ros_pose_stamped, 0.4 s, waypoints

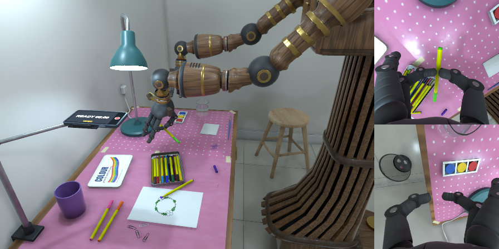R 688 -200 92, 5 20 -98, -2 98 20, 20, tips 0 -20 129, 23 102 129, 0 18 130, -23 102 129. L 675 179 94, 10 -20 -97, -67 -74 8, 2, tips 0 13 130, 23 -78 145, 0 -7 130, -23 -84 143. Camera 386 1080 625, 18 -86 -48, -98 -19 -4
right_pose: {position: {x: 0.6882, y: -0.2001, z: 0.0922}, orientation: {x: -0.008, y: 0.995, z: 0.100, w: 0.027}}
right_gripper: {position: 0.0198}
right_thumb: {thumb_x: 0.0000, thumb_y: -0.0199, thumb_z: 0.1289}
right_index: {index_x: 0.0230, index_y: 0.1024, index_z: 0.1291}
right_middle: {middle_x: 0.0000, middle_y: 0.0176, middle_z: 0.1305}
right_ring: {ring_x: -0.0230, ring_y: 0.1023, ring_z: 0.1291}
left_pose: {position: {x: 0.6746, y: 0.1787, z: 0.0937}, orientation: {x: 0.928, y: -0.354, z: 0.084, w: 0.074}}
left_gripper: {position: 0.0023}
left_thumb: {thumb_x: 0.0000, thumb_y: 0.0128, thumb_z: 0.1295}
left_index: {index_x: 0.0230, index_y: -0.0783, index_z: 0.1452}
left_middle: {middle_x: 0.0000, middle_y: -0.0071, middle_z: 0.1302}
left_ring: {ring_x: -0.0230, ring_y: -0.0840, ring_z: 0.1431}

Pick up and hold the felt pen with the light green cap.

right_pose: {position: {x: 0.6487, y: -0.1187, z: 0.1237}, orientation: {x: -0.027, y: 0.949, z: 0.303, w: 0.083}}
right_gripper: {position: 0.0196}
right_thumb: {thumb_x: 0.0000, thumb_y: -0.0197, thumb_z: 0.1288}
right_index: {index_x: 0.0230, index_y: 0.1022, index_z: 0.1286}
right_middle: {middle_x: 0.0000, middle_y: 0.0178, middle_z: 0.1306}
right_ring: {ring_x: -0.0230, ring_y: 0.1022, ring_z: 0.1286}
left_pose: {position: {x: 0.6997, y: 0.0761, z: 0.1127}, orientation: {x: 0.966, y: -0.163, z: 0.108, w: 0.169}}
left_gripper: {position: 0.0000}
left_thumb: {thumb_x: 0.0000, thumb_y: 0.0080, thumb_z: 0.1262}
left_index: {index_x: 0.0230, index_y: -0.0789, index_z: 0.1448}
left_middle: {middle_x: 0.0000, middle_y: 0.0005, middle_z: 0.1254}
left_ring: {ring_x: -0.0230, ring_y: -0.0888, ring_z: 0.1395}
